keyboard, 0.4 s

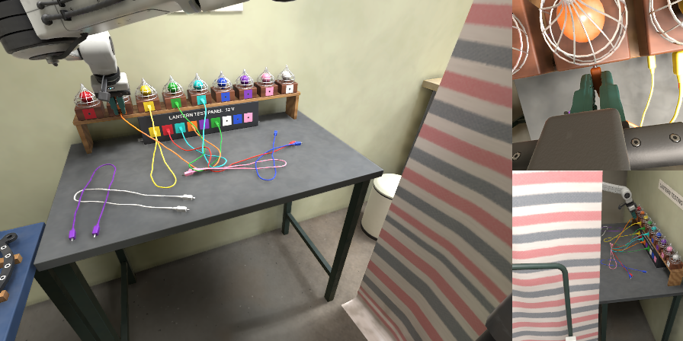R -446 332 842, -15 92 37, 92 0 39, 11. Base. Camera 1309, 1 56 83, 100 -1 0

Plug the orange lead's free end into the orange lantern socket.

> a4 r1 w7 k1 x11
